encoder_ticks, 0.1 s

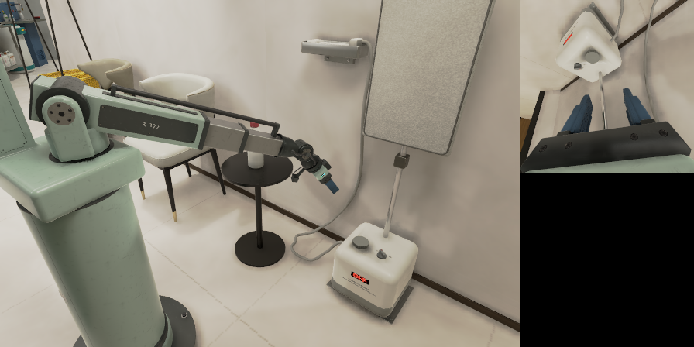R joints 32 69 112 115 -3 -32 6, 729 -438 561, 49 -35 -80, 58 81 1, 56. Camera -287 -874 1231, 69 53 -49, 60 -80 -3
2416,2828,112,115,2010,1688,2113,56

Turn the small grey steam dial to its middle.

2447,2807,131,133,2017,1710,2100,56
